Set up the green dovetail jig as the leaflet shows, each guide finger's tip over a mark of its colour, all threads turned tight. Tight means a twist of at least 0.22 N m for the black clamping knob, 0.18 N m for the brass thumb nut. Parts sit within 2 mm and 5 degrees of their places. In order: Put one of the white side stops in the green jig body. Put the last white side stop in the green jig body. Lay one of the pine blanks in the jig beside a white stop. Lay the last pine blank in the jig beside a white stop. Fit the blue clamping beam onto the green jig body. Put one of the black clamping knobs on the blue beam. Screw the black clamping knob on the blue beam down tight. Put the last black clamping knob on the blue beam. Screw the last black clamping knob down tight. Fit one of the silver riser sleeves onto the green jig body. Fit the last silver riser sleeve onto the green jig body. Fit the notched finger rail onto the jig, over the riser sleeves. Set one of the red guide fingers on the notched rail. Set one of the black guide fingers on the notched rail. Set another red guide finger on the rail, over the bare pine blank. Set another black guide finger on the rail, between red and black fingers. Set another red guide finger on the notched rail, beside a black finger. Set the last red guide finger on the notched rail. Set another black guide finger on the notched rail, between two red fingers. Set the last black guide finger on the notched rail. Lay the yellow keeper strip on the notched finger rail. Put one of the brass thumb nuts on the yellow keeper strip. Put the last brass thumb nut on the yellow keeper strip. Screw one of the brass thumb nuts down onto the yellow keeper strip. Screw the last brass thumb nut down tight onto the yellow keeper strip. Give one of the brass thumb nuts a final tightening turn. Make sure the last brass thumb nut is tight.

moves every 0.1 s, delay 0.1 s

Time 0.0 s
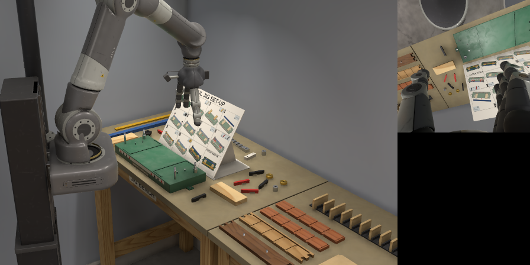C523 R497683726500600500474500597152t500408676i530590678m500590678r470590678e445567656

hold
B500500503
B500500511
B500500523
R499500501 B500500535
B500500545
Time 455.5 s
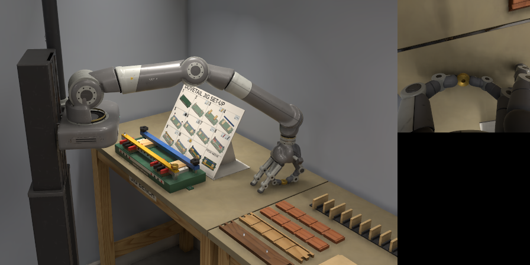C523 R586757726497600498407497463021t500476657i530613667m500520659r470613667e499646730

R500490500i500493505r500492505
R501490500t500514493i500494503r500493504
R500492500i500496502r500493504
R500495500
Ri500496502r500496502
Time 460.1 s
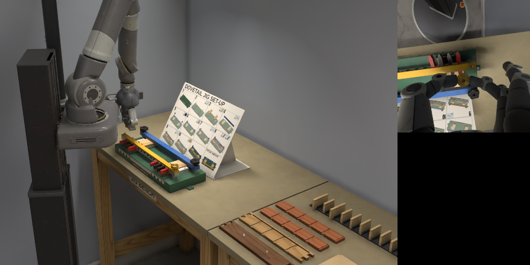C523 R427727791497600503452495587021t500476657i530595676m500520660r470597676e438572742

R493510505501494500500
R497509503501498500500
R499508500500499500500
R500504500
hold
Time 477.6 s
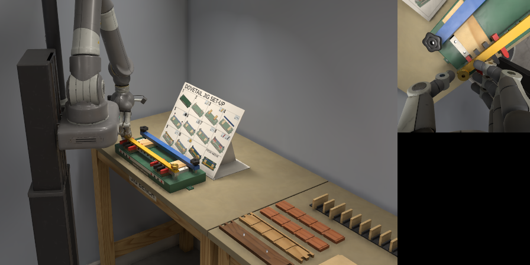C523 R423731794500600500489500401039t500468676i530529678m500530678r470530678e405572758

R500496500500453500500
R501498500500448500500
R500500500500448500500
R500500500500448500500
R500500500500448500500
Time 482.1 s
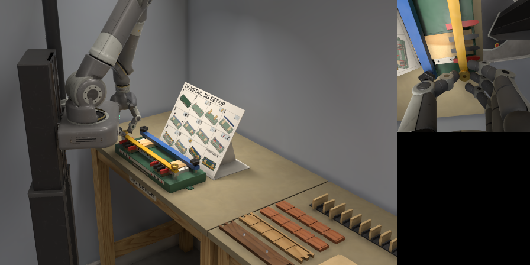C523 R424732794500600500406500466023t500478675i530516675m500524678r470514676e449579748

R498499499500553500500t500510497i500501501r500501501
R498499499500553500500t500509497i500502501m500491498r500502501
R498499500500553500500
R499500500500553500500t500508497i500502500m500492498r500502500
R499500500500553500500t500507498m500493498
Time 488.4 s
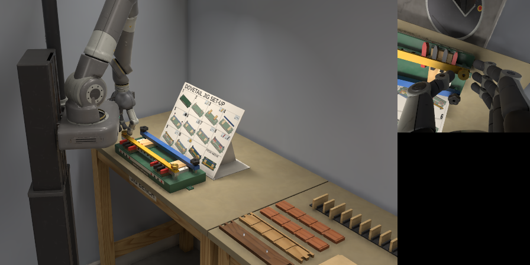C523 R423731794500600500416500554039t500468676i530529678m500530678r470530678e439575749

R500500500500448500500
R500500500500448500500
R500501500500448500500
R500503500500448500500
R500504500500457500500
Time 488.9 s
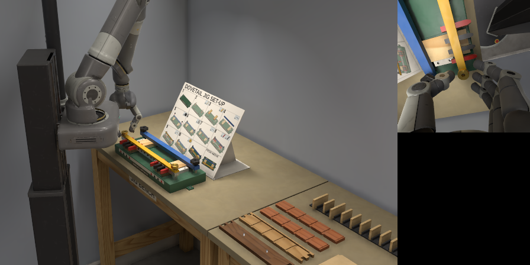C523 R423731794500600500410500457039t500468676i530529678m500530678r470530678e449579746

R500503500500478500500
hold
hold
R500500500500500500500
hold
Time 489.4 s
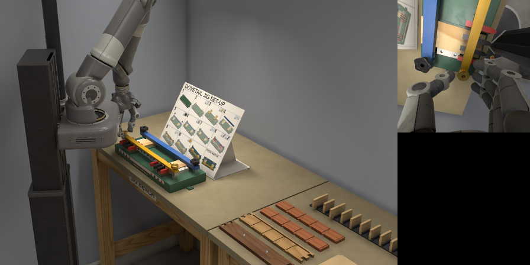C523 R423732794500600500434500425039t500468676i530529678m500530678r470530678e453581747

hold
Rt500506500i500495500m500494500r500495500
Rt500510500
Rt500504500i500495500m500494500r500495500
Rt500504500i500495500m500495500r500495500
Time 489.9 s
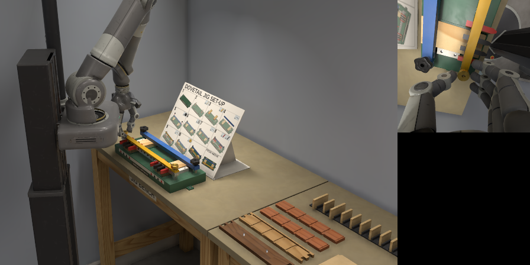C523 R423732794500600500434500425028t500473676i530525678m500525678r470526678e453581747

Rt500501500i500499500m500499500r500499500
Rt500510497i500496498m500495498r500496498
Rt500518493i500492497m500491496r500492497
Rt500521491i500490497m500489496r500490497
R499499499500508500500t500518493i500494498r500494498
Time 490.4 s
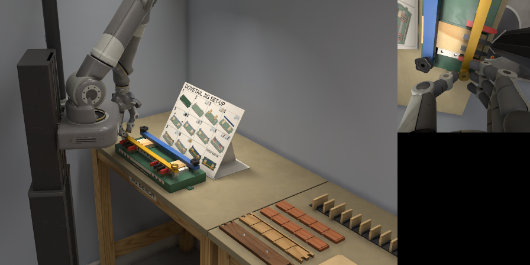C523 R423732795500600500434500425023t500477675i530518676m500523678r470518676e453581747

R499499498500528500500i500496499m500486496r500496499
R498499498500544500500t500514495i500499500m500487496r500499500
R498499498500551500500t500512496i500501501m500488497r500501501
R498499498500553500500t500511496i500502501r500502501
R498499499500553500500t500510497i500502501m500490497r500502501
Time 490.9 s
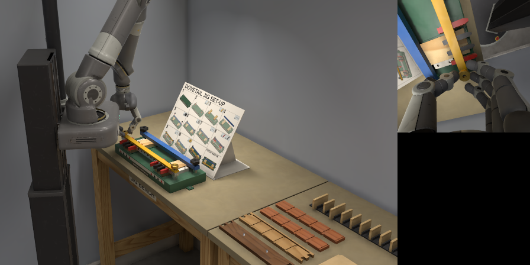C523 R424732794500600500401500484023t500478675i530514675m500524678r470514675e448579748

R498499499500553500500t500509497i500502501r500502501
R498499499500553500500t500508498i500502501m500491498r500502501
R498499500500553500500i500502501m500492498r500502501
R499499500500553500500t500507498i500502501r500502501
R499500500500553500500t500506498i500502500m500494498r500502500
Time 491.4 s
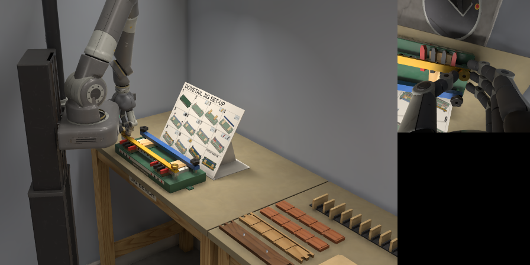C523 R423732794500600500434500575023t500477676i530516677m500523678r470517677e438575750

R499499500500553500500t500505498i500502500m500495498r500502500
R499499500500552500500t500504498i500502500r500502500
R499500500500552500500m500493498
R499499501500552500500t500506498
R499499501500552500500t500509497i500498499m500491497r500498499
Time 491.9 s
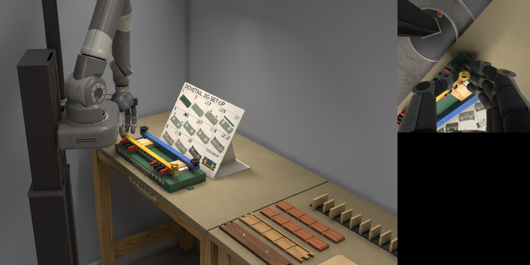C523 R423732794500600500530500595024t500477675i530519677m500524678r470519677e429573753

R500499500500552500500t500511496i500497499m500490497r500497499
R500499500500552500500
R500499501500552500500t500510497
R500499501500552500500
R501499500500552500500t500509497
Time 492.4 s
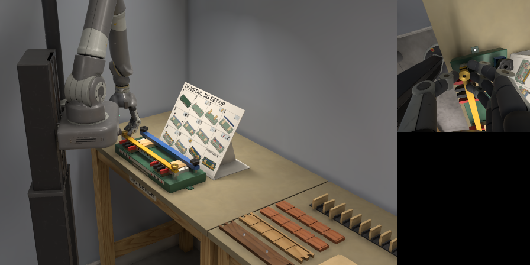C523 R423732794500600500597501525023t500477675i530516676m500524678r470517676e421572755

R501499500500552500500t500508497
R501499500500552499500t500507498i500501501m500491498r500501501
R500500498500552500500
R500500499500552500500t500507498m500492498
R500500499500552500500t500505498i500501500m500494498r500501500e488500503
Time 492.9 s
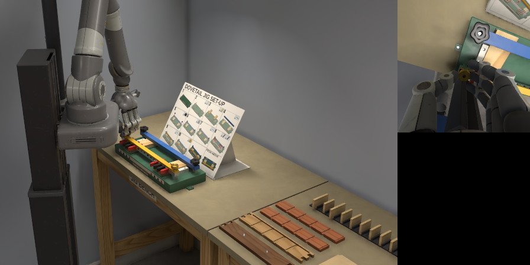C523 R423732794500600500572501431023t500477676i530517677m500523679r470518677e413572757

R500500499500552500500i500501500r500502500
R500500498500552500500t500504498i500502500
R500500499500546500500
R500499499500525500500t500507498i500501500m500494498r500499500
R499499499500507500500t500510497i500498500m500493498r500498500
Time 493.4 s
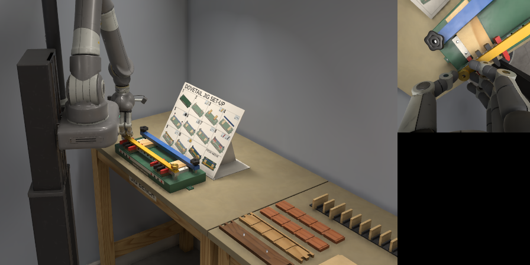C523 R423732794500600500489500401024t500476676i530519677m500523678r470520677e405572758

Rt500512496i500497499m500491497r500497499
Rt500511496
Rt500507498i500499500m500494499r500499500
Rt500501500i500501501m500499500r500501501
Rt500499500i500503501m500501500r500503501
Rt500497500i500504500m500502500r500504500
R500500499t500497500i500505500m500504500r500505500
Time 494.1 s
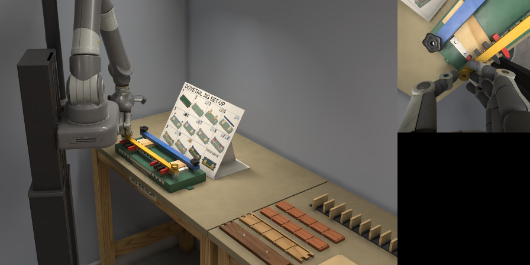C523 R423732794500600501486501401025t500475676i530518677m500524679r470518677e404572758

Rt500495499i500507500m500505499r500507500
Rt500493500i500508501m500505500r500508501
Rt500495500i500507501m500503500
Rr500504501
Rt500499500
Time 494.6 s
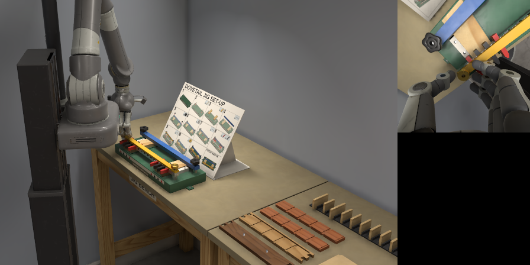C523 R423732794500600500487500401038t500468676i530527678m500529678r470527678e404572758

R500499500500493500500
R500497500500473500500i500501500r500501500
R500496500500455500500
R500497500500449500500
R500499500500448500500
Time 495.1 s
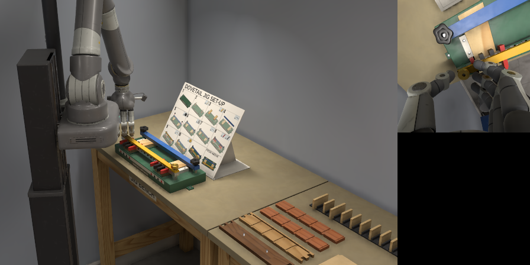C523 R423731794500600500525500403039t500468676i530530678m500530678r470530678e407571757

R500500500500448500500
R500500500500448500500
R500500500500448500500
R500500500500448500500
R500500500500448500500
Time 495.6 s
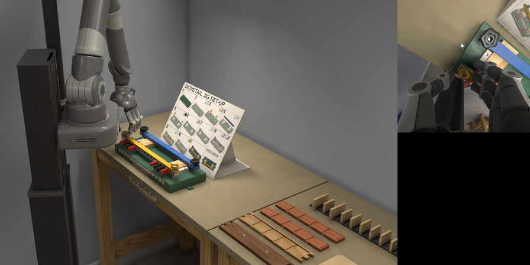C523 R423731794500600500596500471039t500468676i530530678m500530678r470530678e415571755

R500500500500449500500
R500500499500449500500
R500500499500448500500
R500500500499448500500
R500500500499448500500
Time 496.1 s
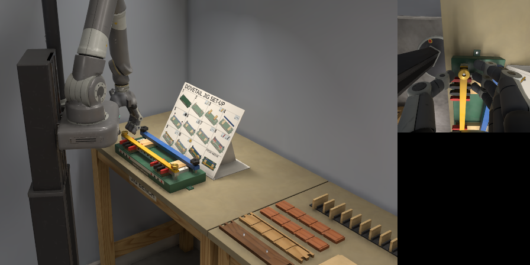C523 R423731794500600500575499566039t500468676i530530678m500530678r470530678e422572753

R500500500500448501500
R500499499500448501500
R500499499500448500500
R500500500500448500500e519504496
R500501500500448500500
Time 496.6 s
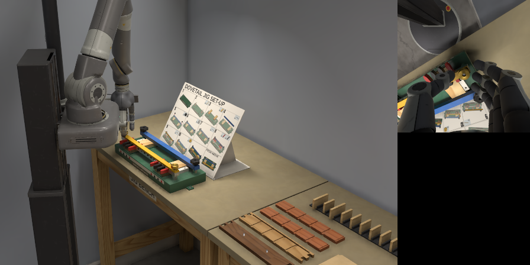C523 R423730794500600500484500599039t500468676i530530678m500530678r470530678e431573751

R501500500500449500500
R500500500500449500500
R500500500500448500500
R500500500500448500500
R500500500500448500500
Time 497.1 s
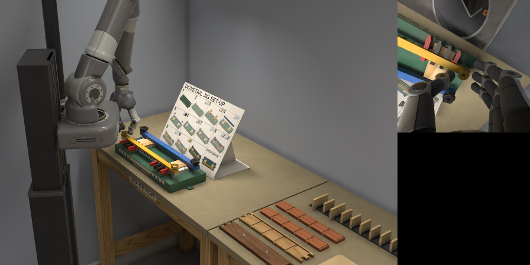C523 R423731794500600500408500538039t500468676i530530678m500530678r470530678e441575749

R500500500500448500500
R500501500500448500500
R500503500500448500500
R500504499500455500500
R500503500500475500500
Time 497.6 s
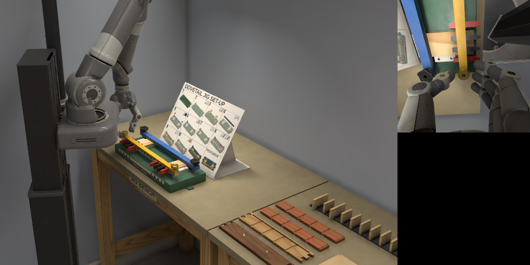C523 R423731794500600500419500442039t500468676i530530678m500530678r470530678e451580747

hold
hold
hold
R500500500500500500500t500505500i500495500m500494500r500495500
hold
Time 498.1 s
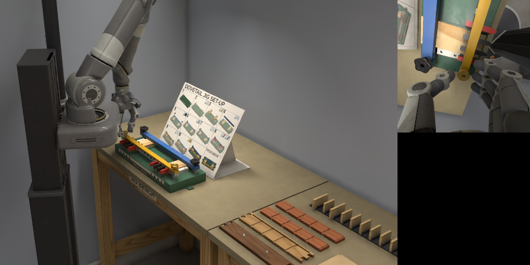C523 R423732794500600500434500425038t500468676i530530678m500530678r470530678e452581747

Rt500505500i500495500m500494500r500495500
Rt500505500i500495500m500495500r500495500
Rt500505500i500495500r500495500
Rt500504499i500498499m500497499r500498499
Rt500512495i500495498m500493497r500495498
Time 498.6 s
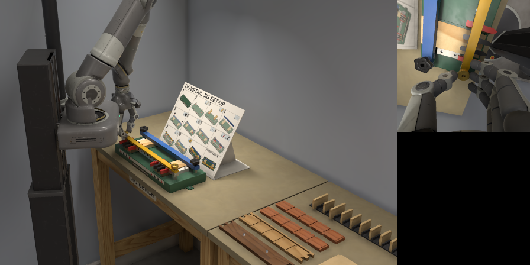C523 R423732794500600500434500425025t500474676i530522678m500523679r470522678e453581747

Rt500518492i500493497m500489496r500492497
R500500499500506500500t500516494r500494498
R499499498500526500500t500515495i500495499m500488497r500495499
R499499498500543500500i500498500m500487496
R499499498500550500500t500513495m500488496r500499500
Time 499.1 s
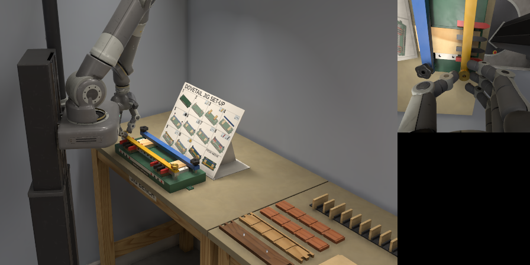C523 R423732795500600500416500445022t500477675i530514675m500523678r470514675e451580748

R499499498500553500500t500512496i500501500r500501500
R499499499500553500500t500510497i500502501m500490497r500502501
R498499499500553500500t500508498i500503501m500491498r500503501
R499499499500553500500t500508498
R499500499500553500500t500507498r500502501
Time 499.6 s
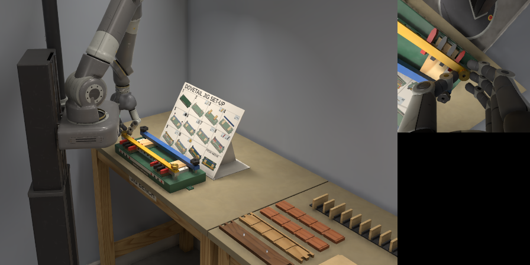C523 R424732794500600500409500541023t500477675i530516676m500523679r470515676e442577750

R499500500500553500500t500506498i500502501m500492498r500502501
R499500500500553500500t500505498m500493498
R499500500500553500500i500502501
R499500500500553500500t500504498r500502500
R499500500500553500500t500504499
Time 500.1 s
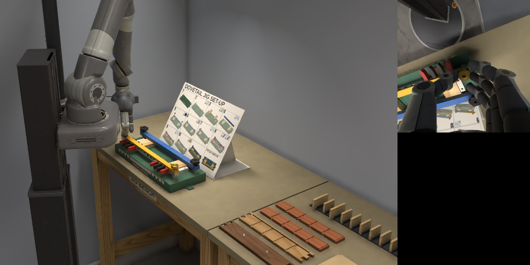C523 R423732794500600500487500599023t500476675i530518677m500523679r470517677e433574752

R499500500500553500500
R500499500500552500500t500506499m500492498r500499500
R500499500500552500500t500507498i500499500
R500500500500552500500m500491498r500498500
R500500500500552500500
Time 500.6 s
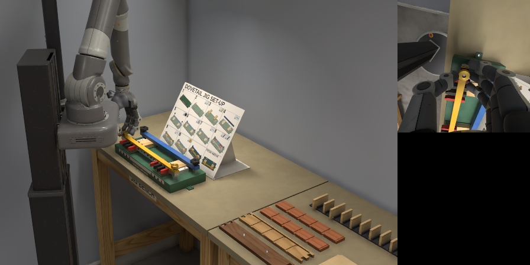C523 R423732794500600500578501563023t500477676i530519677m500523679r470518677e424572754

R500500500500552500500t500505499m500492498
R500500500500552499500t500504499m500493498r500501500
R500500499500552499500t500503499i500501500
R500500499500552500500t500502499i500502500m500494498r500502500
R500500499500552500500t500503499m500494498
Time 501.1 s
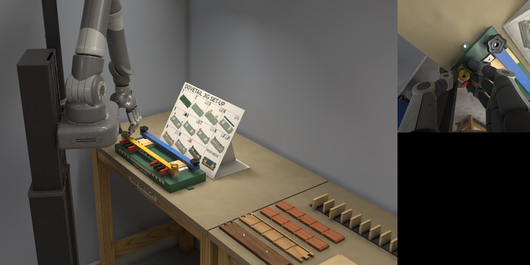C523 R423732795500600501594500467024t500476676i530518677m500524680r470518677e416572756

R498500495499553500500m500494498
R495500492499553501500t500501500i500501501m500496498r500502501e488501502
R492501490498553502500e488501502
R488501488498554502500m500495498e484501503
R493500497500548500500
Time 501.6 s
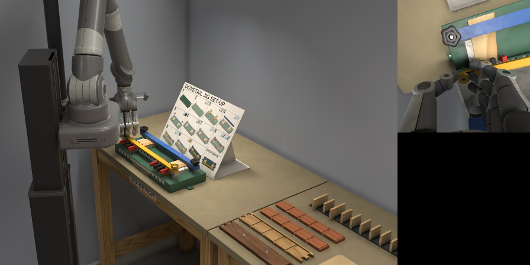C523 R425732795500600501522501402023t500476676i530521678m500522678r470521678e409572758

R498501499499528501500
hold
R500500499500501500500m500495499
Rt500503499
Rt500504499m500495499
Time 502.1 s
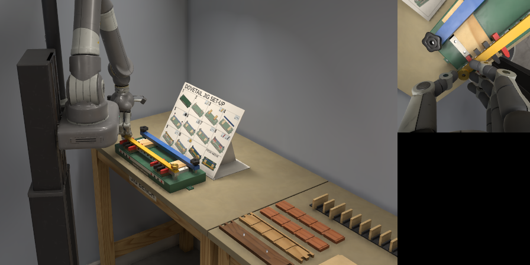C523 R423732794500600501486501401024t500475676i530521678m500522678r470521678e404572759

hold
Rt500503499i500502500m500496499r500501500
Rt500495499i500510500m500505499r500509500
Rt500493499i500509500m500507499
Rt500493499m500507499
Ri500503500
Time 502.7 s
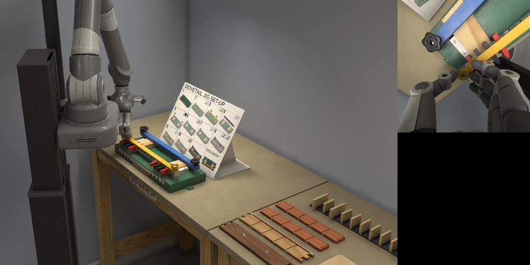C523 R423732794500600500487500401030t500472676i530527678m500525678r470527678e404572758

Rt500498500i500502500m500502500
Ri500501500m500501501
R500498500500486500500
R500496500500464500500
R501496500500452500500
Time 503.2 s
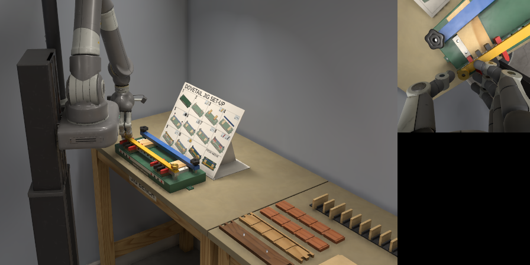C523 R423731794500600500503500400039t500468675i530530678m500530678r470530678e405572758

R501498500500449500500
R500500500500449500500
R500500500500449500500
R500500500500449500500
R500500500500449500500
